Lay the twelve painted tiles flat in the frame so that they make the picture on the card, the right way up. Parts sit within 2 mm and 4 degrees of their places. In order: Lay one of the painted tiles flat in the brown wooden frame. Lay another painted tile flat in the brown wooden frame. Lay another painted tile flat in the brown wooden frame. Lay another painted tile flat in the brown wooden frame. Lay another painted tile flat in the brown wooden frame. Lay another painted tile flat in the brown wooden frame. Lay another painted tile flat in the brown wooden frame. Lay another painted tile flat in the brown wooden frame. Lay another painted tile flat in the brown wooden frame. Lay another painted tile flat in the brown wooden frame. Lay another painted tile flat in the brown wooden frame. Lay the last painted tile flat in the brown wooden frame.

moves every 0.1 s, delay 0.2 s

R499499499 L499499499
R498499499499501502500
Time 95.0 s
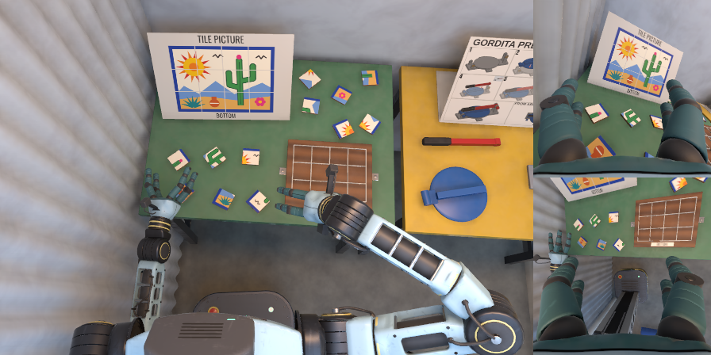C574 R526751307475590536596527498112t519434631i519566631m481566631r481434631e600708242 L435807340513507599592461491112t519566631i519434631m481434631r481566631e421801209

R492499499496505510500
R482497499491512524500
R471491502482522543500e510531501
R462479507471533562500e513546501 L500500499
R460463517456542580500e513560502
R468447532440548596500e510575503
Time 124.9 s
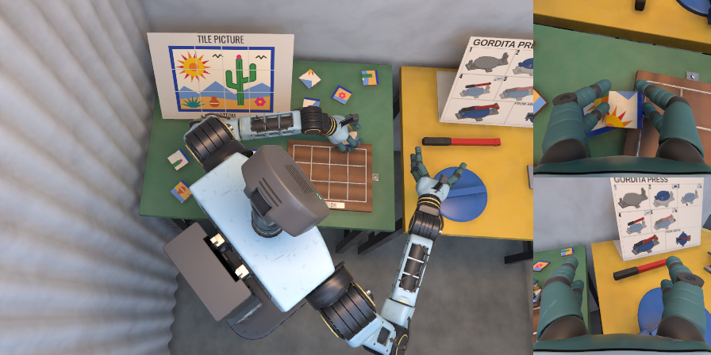C574 R626807350535526590593500464112t519434631i519566631m481566631r481434631e577800230 L572835382569572509513499401029t519524630i519478630m481474630r481537631e459803370

hold
hold
L499499501
L497496500500502500500t500498500i500502500m500507499r500486499
L492489496500509500500
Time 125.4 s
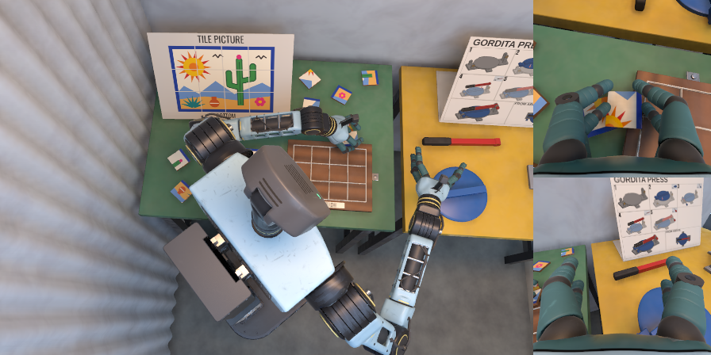C574 R626807350535526590593500464112t519434631i519566631m481566631r481434631e577800230 L572835382569572509514500401024t519521630i519481630m481476630r481536631e459803370

L486482491501517500500m500508499r500487499
L478478485501526499500
L472478480500533499500
L469482477499538499500t500504501i500495502m500504500r500490500
L468485476499540499500m500505500r500489500
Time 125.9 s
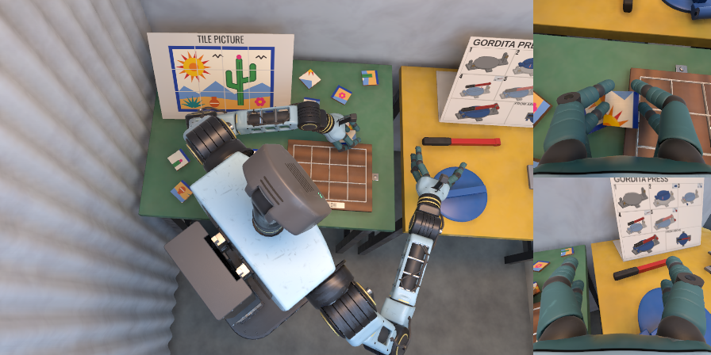C574 R626807350535526590593500464112t519434631i519566631m481566631r481434631e577800230 L568830379570572497496501400020t519519630i519483630m481474632r481531631e453798377

L467489476499541499500i500495501m500507499r500488499
L467491476499541499500t500501500m500509498r500488498
L466493475499542499500m500511498r500488498
L466494475499542499500m500512497r500487497
L466496476499542500500m500514496r500487497
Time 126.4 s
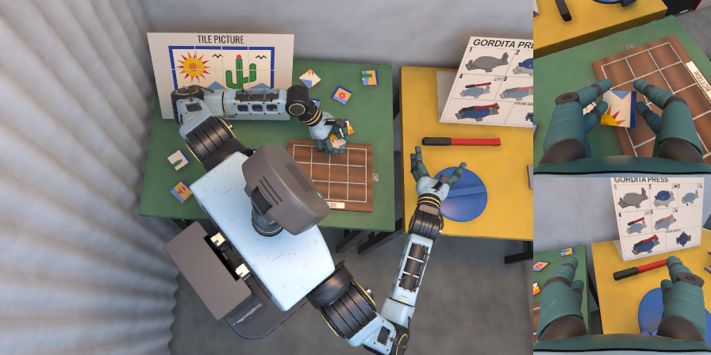C574 R626807350535526590593500464112t519434631i519566631m481566631r481434631e577800230 L556825369559571463446501416029t519523631i519478631m481471633r481527632e446787387

L466498476498541500500m500515496r500486497
L466501476498541500500m500517495r500485496
L467504476498541500500m500518495
L469507478499539500500m500519494r500484495
L471510479499536500500m500520494r500483495
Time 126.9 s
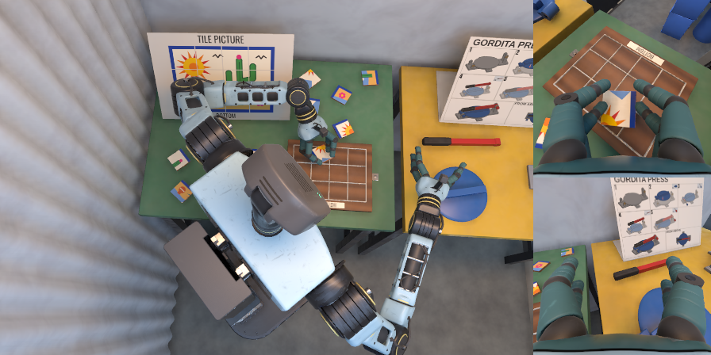C574 R625807350535526590593500464112t519434631i519566631m481566631r481434631e577800230 L542825359532570436410500455029t519522631i519477631m481471632r481527632e449785390

L476513483499530500500m500521494r500482495
L481515487499523500500m500522493r500481495
L487514491500515501500m500524492r500481494
L493510495m500525492r500480494
Lm500526492r500479494
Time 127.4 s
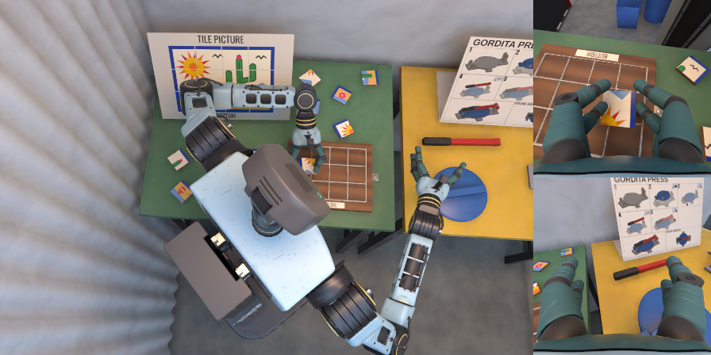C574 R626807350535526590593500464112t519434631i519566631m481566631r481434631e577800230 L532829352503569428400500496029t519522631i519477631m481471632r481527632e454787389

L499502499500501500500m500527491r500478493
Lm500528490r500477493
Lm500529490
Lm500530489r500476492
Lm500531489r500475492
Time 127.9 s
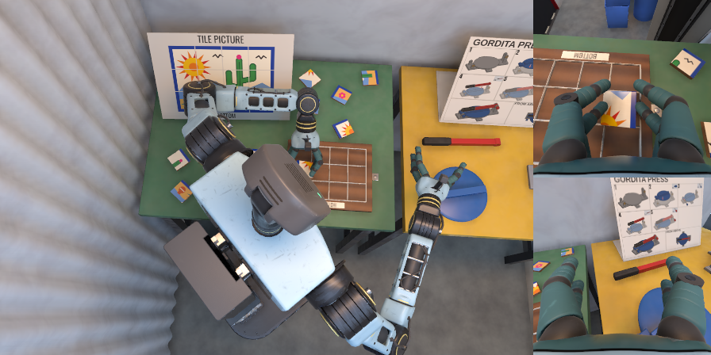C574 R625807350535526590593500464112t519434631i519566631m481566631r481434631e577800230 L531831352500569428400500500029t519522631i519477631m481471632r481527632e455788389

Lm500532488r500474491
Lm500533487
Lm500534487r500473490
Lm500535486r500472490
Lm500536485r500471489
Lm500537485
L499500499m500538484r500470488
L497501499500498500500m500539483r500469488
L496502498500497500500
L496505498m500540482r500468487
L497508499m500541481r500467486
L498509499r500466486
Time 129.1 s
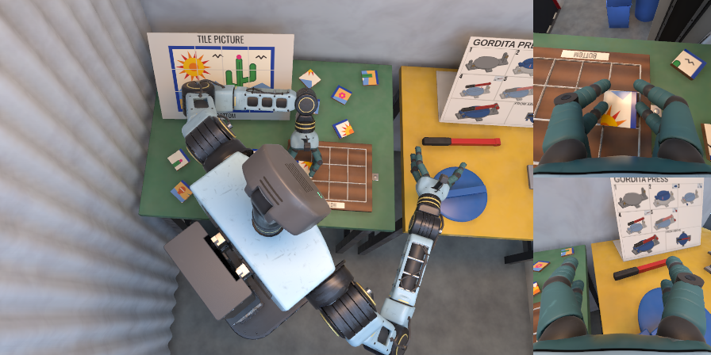C574 R626807350535526590593500464112t519434631i519566631m481566631r481434631e577800230 L531832351501569428400500498029t519522631i519477631m481472632r481527632e454788389

L499510499t500507500i500493500m500536484r500472488
Lt500516500i500484500m500527489r500481492
Lm500525489r500483492
L498508500m500522491r500483494
Lt500504500m500520493r500484495
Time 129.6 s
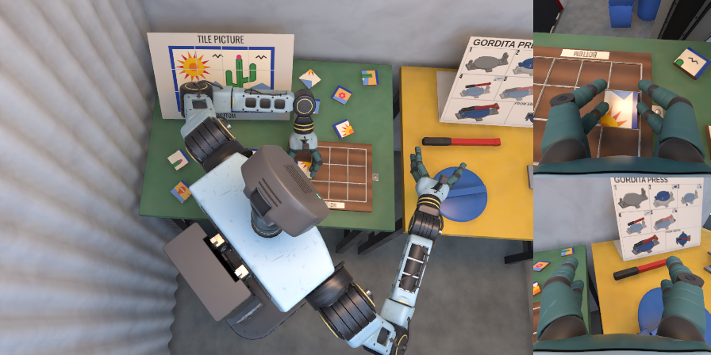C574 R625807350535526590593500464112t519434631i519566631m481566631r481434631e577800230 L531833351503569428400502498052t519535631i519466631m481473630r481530631e453788388

Lm500517494r500485496
Lm500515496r500487497
Lm500514497r500488497
Lm500512498r500490498
Lm500510499r500492498
Lm500507500r500493499
Lm500505501r500495500
Lm500503502r500496500
Lm500501502r500498500
Lm500499502r500499500
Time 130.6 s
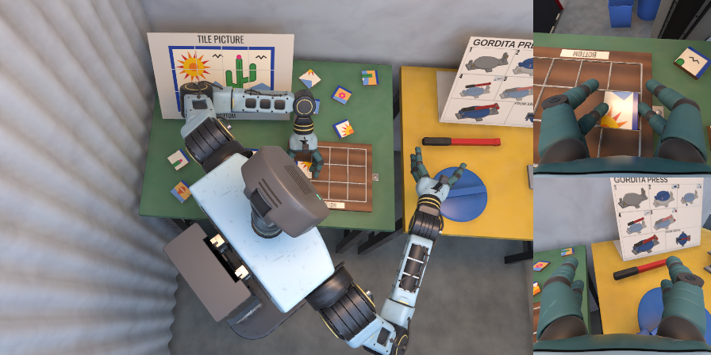C574 R625807350535526590593500464112t519434631i519566631m481566631r481434631e577800230 L531833351503570428400503498061t519539631i519462631m481473629r481531630e453788388

Lm500496503r500501501
Lm500494503r500502501
Lm500492503r500503501
Lm500489503r500506500
Lm500487502r500506500
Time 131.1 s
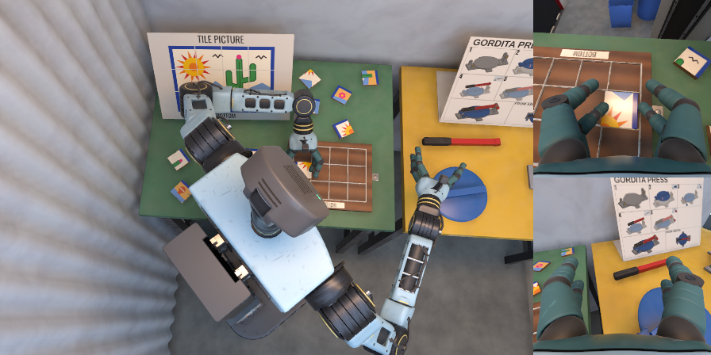C574 R625806350535526590593500464112t519434631i519566631m481566631r481434631e577800230 L531833351503570428400503498061t519539631i519462631m481473630r481532631e453788389

Lm500485502
Lm500483502
Lm500482502
Lm500480501
Lm500478501
Lm500477501
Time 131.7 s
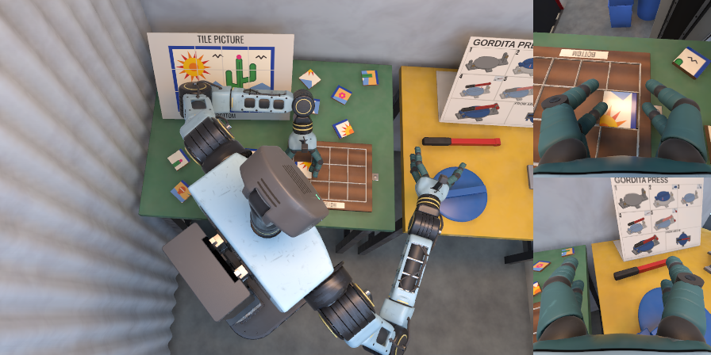C574 R625806350535526590593500464112t519434631i519566631m481566631r481434631e577800230 L530833351503570428400502498061t519539631i519462631m481471631r481538631e453788389

Lm500476500
Lm500476500
Lm500491499
Lm500508500
Lm500514500
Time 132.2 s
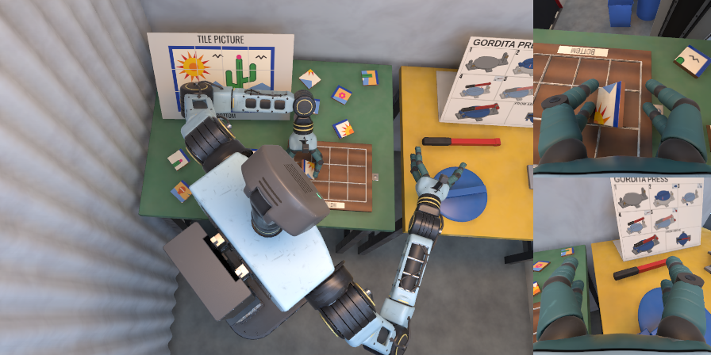C574 R626807350535526590593500464112t519434631i519566631m481566631r481434631e577800230 L531834351502569428400500498061t519539631i519462631m481449631r481539631e453788388

Lt500509500i500491500m500505500r500508500
Lt500510500i500490500m500499500r500512500
L499500499t500506500i500494500m500499500r500511500
L499499499t500509500i500490500m500490500r500517499
Lt500505500i500494500r500508500
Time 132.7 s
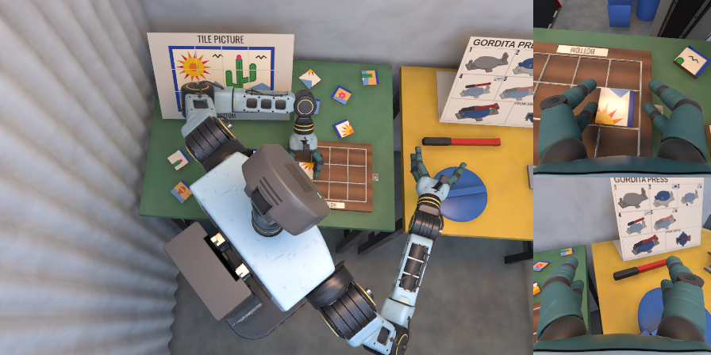C574 R626807350535526590593500464112t519434631i519566631m481566631r481434631e577800230 L530834351502569428400500498075t519546631i519455631m481455631r481545631e453788388

L500498499t500507500i500492500m500487499
Lm500494500
L499497499m500499500
hold
L499498499
